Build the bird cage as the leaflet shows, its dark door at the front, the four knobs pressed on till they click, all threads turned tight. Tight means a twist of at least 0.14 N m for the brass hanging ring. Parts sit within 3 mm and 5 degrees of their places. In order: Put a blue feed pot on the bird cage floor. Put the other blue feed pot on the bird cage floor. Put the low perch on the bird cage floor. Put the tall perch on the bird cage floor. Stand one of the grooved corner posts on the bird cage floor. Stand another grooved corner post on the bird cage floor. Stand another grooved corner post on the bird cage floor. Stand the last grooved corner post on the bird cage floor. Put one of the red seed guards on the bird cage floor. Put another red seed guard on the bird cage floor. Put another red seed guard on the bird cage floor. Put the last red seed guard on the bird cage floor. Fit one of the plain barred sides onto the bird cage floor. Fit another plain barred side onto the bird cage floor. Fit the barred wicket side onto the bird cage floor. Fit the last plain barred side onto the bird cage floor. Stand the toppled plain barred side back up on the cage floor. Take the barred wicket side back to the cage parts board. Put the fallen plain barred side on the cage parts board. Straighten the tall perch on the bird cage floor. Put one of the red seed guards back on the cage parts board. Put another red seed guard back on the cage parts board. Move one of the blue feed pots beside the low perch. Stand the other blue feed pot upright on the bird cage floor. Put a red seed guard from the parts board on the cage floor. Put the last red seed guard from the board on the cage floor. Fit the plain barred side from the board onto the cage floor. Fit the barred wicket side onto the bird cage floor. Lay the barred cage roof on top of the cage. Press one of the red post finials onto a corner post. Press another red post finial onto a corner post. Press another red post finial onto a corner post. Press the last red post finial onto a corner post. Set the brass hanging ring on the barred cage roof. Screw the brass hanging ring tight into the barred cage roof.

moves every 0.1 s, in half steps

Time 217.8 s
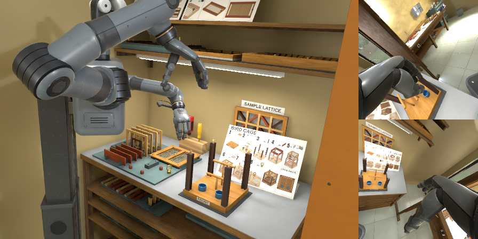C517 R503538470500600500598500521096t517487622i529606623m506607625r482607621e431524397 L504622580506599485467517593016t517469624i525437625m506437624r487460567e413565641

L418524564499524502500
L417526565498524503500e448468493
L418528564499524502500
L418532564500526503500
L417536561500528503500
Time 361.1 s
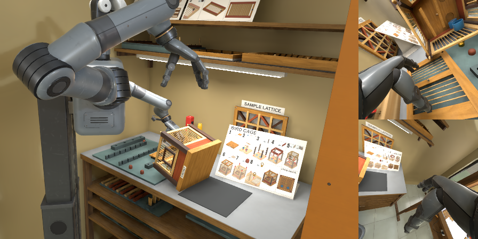C517 R503538470500600500598500521096t517487622i529606623m506607625r482607621e431524397 L497665668501600499411501545096t517512622i529394623m506394624r487460567e415569640

hold
hold
hold
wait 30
L502480497500498497500t500488502i499510501m500506500
L503460492499494494500t500482502i499515501m500512500
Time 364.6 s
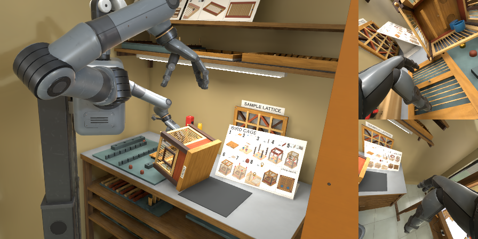C517 R503538470500600500598500521096t517487622i529606623m506607625r482607621e431524397 L498662667502600499410502544092t517507623i528400625m506397624r487460567e414568640

L509456482498488489500t500483501i499514500m500513500e472454507
L515462469497480480500t500488500i499512500m500513500
L517470463498478476500t500488500i499513500m500513500
L517474460497480470500t500486500i499513500m500512500
L513472462498484466500t500485500i499512500m500512500
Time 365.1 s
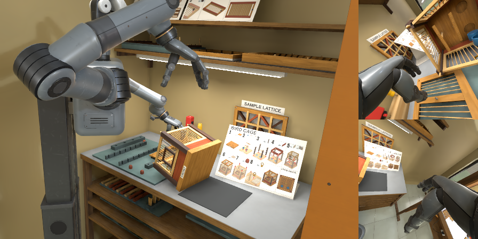C517 R503538469500600500598500521096t517487622i529606623m506607625r482607621e431524397 L502652658524597500407523528048t517484624i526422625m506418624r487460567e405559640

L508468466499488464500i499512500m500512500
L498464469499492464500t500492500i499507500m500512500
L489458472497496463500t500499500i500505500m500510500e417574444
L477454473497502463500t500498500i500503500m500505500
L466452475499504462500t500498500m500501500
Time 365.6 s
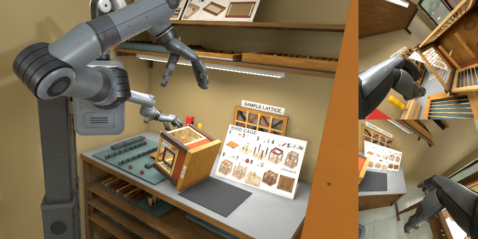C517 R503538470500600500598500521096t517487622i529606623m506607625r482607621e431524397 L501640650555584500419553523027t517476624i525432625m506432624r487460567e385572629

L460450473496508462500t501488497i499506498m500504498r500500498
L459452472495512464500t500499500i500501500m500501500r500499500
L461456471492518467500t501493498i500504499m500504499r500500499e479568424
L464464471491522468500t500505501i500497501m500499501r500500501e499566434
L471472471490526473500e513558452
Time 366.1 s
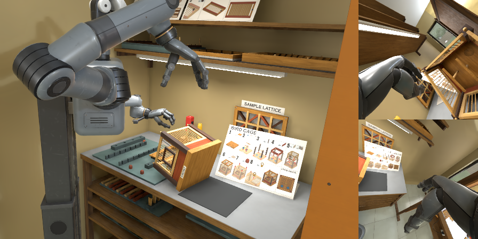C517 R503538469500600500598500521096t517487622i529606623m506607625r482607621e431524397 L491627642577563486443577528019t517470623i525435624m506434624r487460566e375591608

L479476472489528474500e525544473
L486482472488530476500e535542483
L490486473488532479500e540538493
L493490472488532483500
L499492472486532485500e547526507
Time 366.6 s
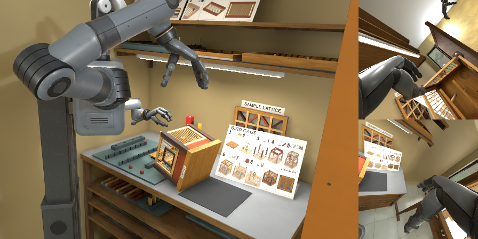C517 R503538470500600500598500521096t517487622i529606623m506607625r482607621e431524397 L488622633580544459467589532024t517474623i525433625m506433624r487460567e383600604

L504496468485534486500e556532505
L509498467485534486500
L520502463488530489500
L527506460490524493500
L527508463492514497500
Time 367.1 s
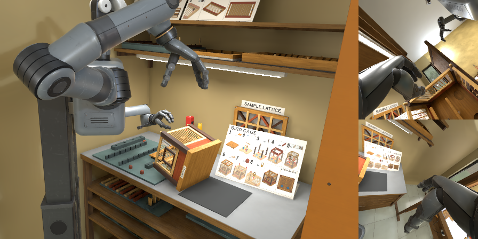C517 R503538470500600500598500521096t517487622i529606623m506607625r482607621e431524397 L492622623569530435485595527024t517474623i525433625m506433624r487460567e396607606

L523508472
L514504485
L502500497
hold
hold
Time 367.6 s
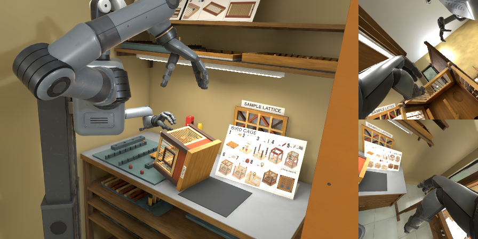C517 R503538470500600500598500521096t517487622i529606623m506607625r482607621e431524397 L495623620569530434485595527024t517474623i525433625m506433624r487460567e398608605

hold
hold
hold
L511504488
L524510478
L527510473500502500500
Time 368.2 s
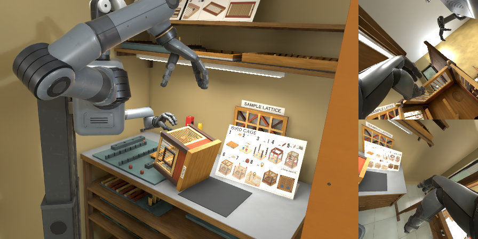C517 R503538470500600500598500521096t517487622i529606623m506607625r482607621e431524397 L497624618569530434485595527024t517474623i525433625m506433624r487460567e400609604

L525508476
L520508480
L515506484e503502500
L509502492
hold
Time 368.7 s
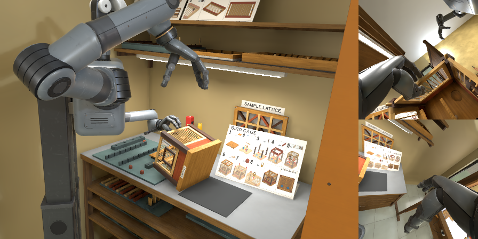C517 R503538469500600500598500521096t517487622i529606623m506607625r482607621e431524397 L502625613568530433485595527024t517474623i525433625m506433624r487460567e402610604

L500500500
hold
Lt500497500i500502500m500502500
Lt500495500i500505500m500504500
Lm500504500
Lt500496500i500505500m500505500
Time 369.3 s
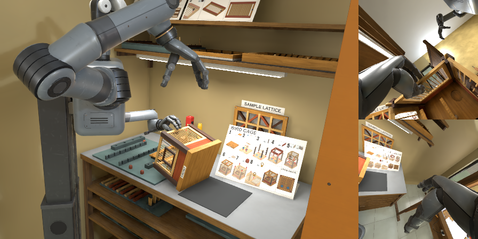C517 R503538470500600500598500521096t517487622i529606623m506607625r482607621e431524397 L502625613568530433485595527015t517469623i525437625m506437624r487460567e402610603

Lt500497500i500505500m500505500
Lt500497500i500505500m500505500
Lt500497500i500505500m500505500
Lt500497500i500505500m500505500
Lt499496500i499505500m500505500
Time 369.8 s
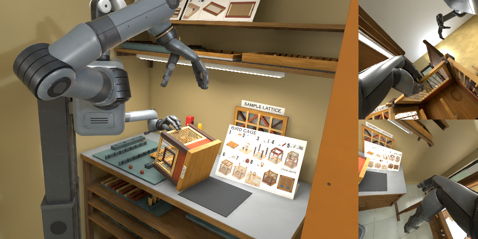C517 R503538470500600500598500521096t517487622i529606623m506607625r482607621e431524397 L502625613568530433485595527005t517466624i524443625m506445625r487460567e402610603

Lt500501500i500501500m500505500
Lt501489496i499507497m500504497r500500499
Lt503477490i499512494m500509494r500500497
Lt504468484i499517492m500513491
Lt504470486r500500497
Lr500500497
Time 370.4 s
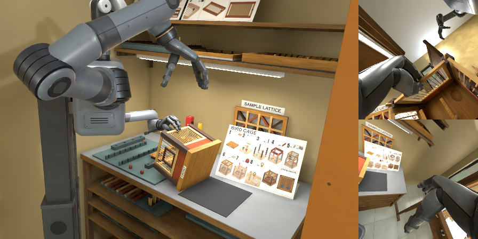C517 R503538470500600500598500521096t517487622i529606623m506607625r482607621e431524397 L502625613568530433485595527001t517463622i524445624m506446624r487460563e402610603

Lr500500497
Lr500500497
hold
Lt505471486r500504501
hold
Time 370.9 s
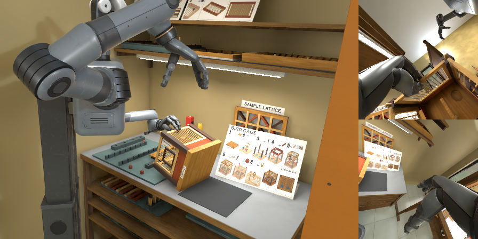C517 R503538470500600500598500521096t517487622i529606623m506607625r482607621e431524397 L502625613568530433485595527001t517463623i524445624m506446624r487462561e402610603

hold
Lr500502501
hold
hold
hold
hold
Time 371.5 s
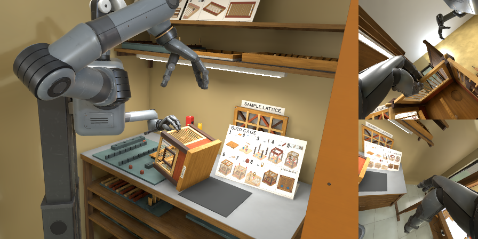C517 R503538470500600500598500521096t517487622i529606623m506607625r482607621e431524397 L502625613568530433485595527001t517463623i524445624m506446624r487465562e402610603

hold
hold
L509494492505500504500
L518486483508500506500
L521484478508500509500
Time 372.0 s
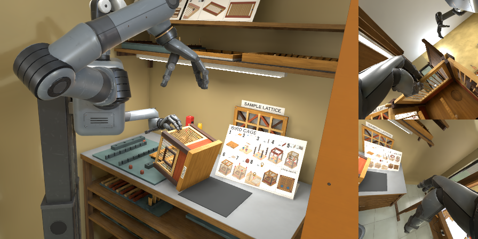C517 R503538470500600500598500521096t517487622i529606623m506607625r482607621e431524397 L504624611567533434483594530001t517463623i524445624m506446624r487465562e401610604

L521484478508500509500
L521486478508500509500
L521486478507498508500
L521486478507498508500
L521486478508500509500
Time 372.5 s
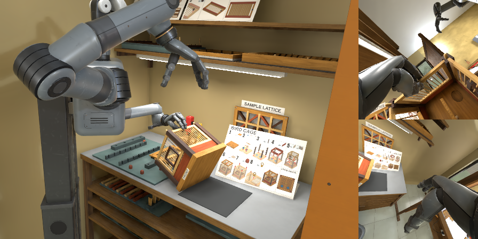C517 R503538470500600500598500521096t517487622i529606623m506607625r482607621e431524397 L510620605565543437475590536001t517463623i524445624m506446624r487465562e400609605

L521488478508500509500
L522488481510500507500
L523490479508500509500e500488517
L521490478507500508500e501488518
L521492478507500508500
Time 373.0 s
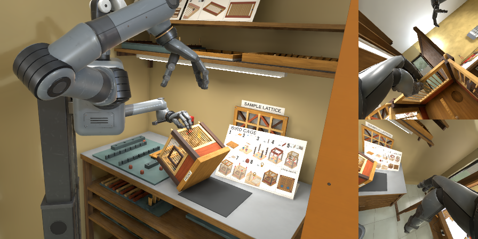C517 R503538469500600500598500521096t517487622i529606623m506607625r482607621e431524397 L516618599561553440469585543001t517463622i524445624m506446624r487465562e401606609

L521492478508500509500
L520492480510498507500
L518494483506498505500
L510496490503500502500
hold
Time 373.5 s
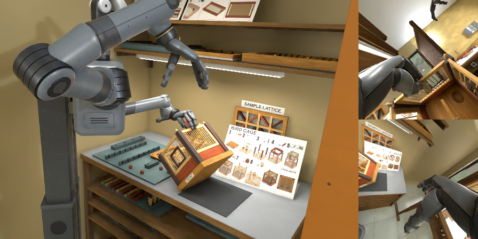C517 R503538469500600500598500521096t517487622i529606623m506607625r482607621e431524397 L521616594558559444464580548001t517463622i524445624m506446624r487465562e402605612

hold
L496502505
L499500502
L500500500
hold
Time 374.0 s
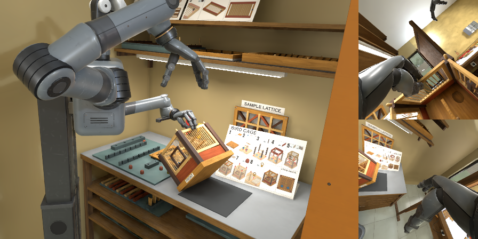C517 R503538469500600500598500521096t517487622i529606623m506607625r482607621e431524397 L521616595558559444464580548001t517463622i524445624m506446624r487465562e402605612

hold
hold
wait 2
L511498488504500505500
L526496475509500512500
L534494468512500511500
